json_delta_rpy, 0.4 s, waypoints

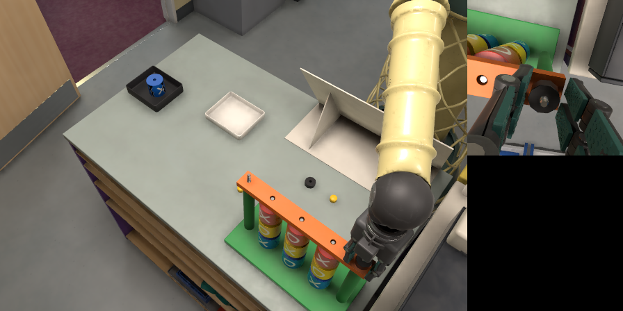R 1031 1 269, 0 0 -100, 26 96 0, 38. Camera 1402 -37 1045, -48 -32 -82, -52 85 -3

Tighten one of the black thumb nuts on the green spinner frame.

{"arm": {"position": {"x": 0.2, "y": 0.1, "z": -0.3}, "rotation": {"roll": 0.0, "pitch": 0.0, "yaw": -0.2}, "grip": 0.00}}
